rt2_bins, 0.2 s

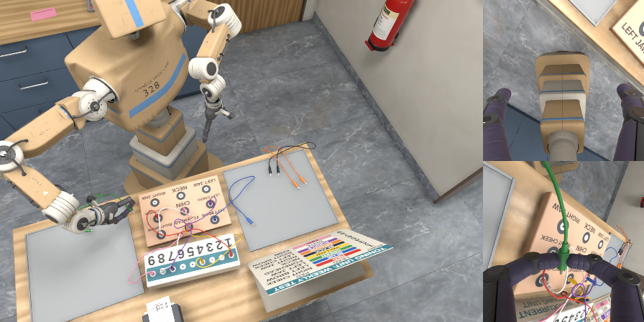R 254 -447 128, 16 63 -76, 22 72 65, 5, tips 0 -11 129, 0 10 130. L 347 -18 188, 0 0 -100, 0 -100 0, 126, tips 0 75 146, 0 -74 147. Base. Camera 787 -650 1310, -21 43 -88, 87 50 3

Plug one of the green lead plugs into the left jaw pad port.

0 150 159 128 147 159 76 255 128 128 128 128 128 128 128 128 128 128 128 128 0 128 128 128 128 128 128 128 128 128
